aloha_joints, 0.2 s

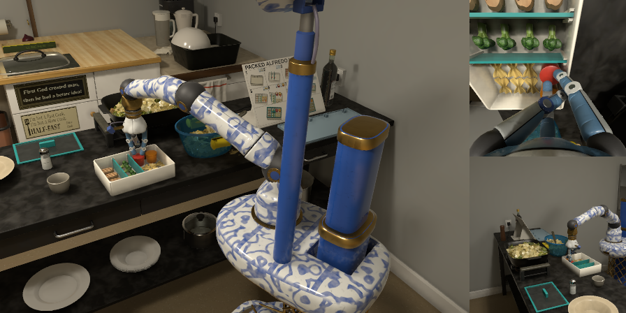R joints -15 57 -25 53 22 73 41, 676 41 898, 1 0 -100, 68 -73 1, 30, tips 0 34 130, 13 12 155, -15 8 155. Torso joints 495. Base. Camera -487 912 1690, 54 -68 -50, -78 -63 2
[-0.258, 0.998, -0.440, 0.931, 0.381, 1.273, 0.716, 0.21, 0.000, 0.034, 0.130, 0.013, 0.012, 0.155, -0.015, 0.008, 0.155, 0.495, 0.000, 0.000, 0.000]

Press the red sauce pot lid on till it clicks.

[-0.259, 1.009, -0.437, 0.938, 0.384, 1.255, 0.716, 0.21, 0.000, 0.034, 0.130, 0.013, 0.012, 0.155, -0.015, 0.008, 0.155, 0.495, 0.000, 0.000, 0.000]
